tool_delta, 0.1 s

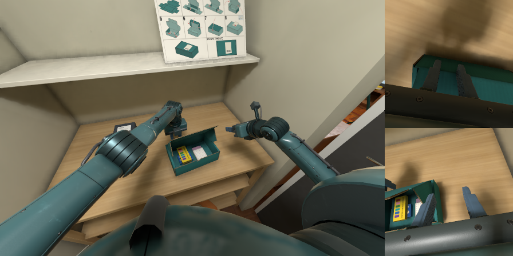R 191 405 438, -30 63 72, 93 1 38, 50. L -89 519 473, -4 100 8, 93 1 38, 29. Base. Head -14 43. Camera 606, 0 68 73, 100 0 0

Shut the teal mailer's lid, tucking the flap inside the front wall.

R538480477500482500500 L499499506500500500501 B500500500
